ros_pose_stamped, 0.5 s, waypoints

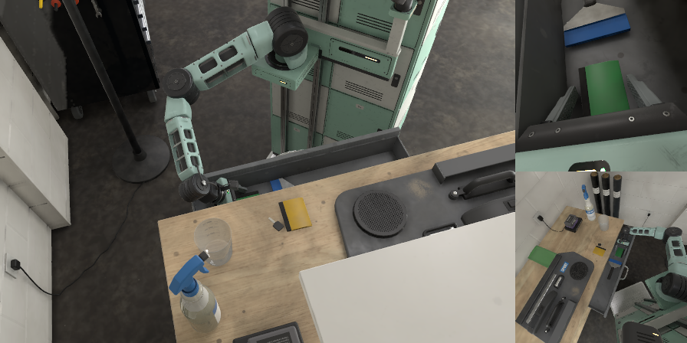R 652 -40 763, -49 49 -72, 71 71 0, 86. Camera 1243 406 2066, -46 -30 -84, -50 87 -4
pose: {position: {x: 0.6524, y: -0.0401, z: 0.7628}, orientation: {x: -0.356, y: -0.856, z: -0.144, w: 0.345}}
gripper: {position: 0.0857}

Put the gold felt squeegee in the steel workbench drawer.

pose: {position: {x: 0.6523, y: -0.0396, z: 0.8903}, orientation: {x: -0.356, y: -0.857, z: -0.143, w: 0.345}}
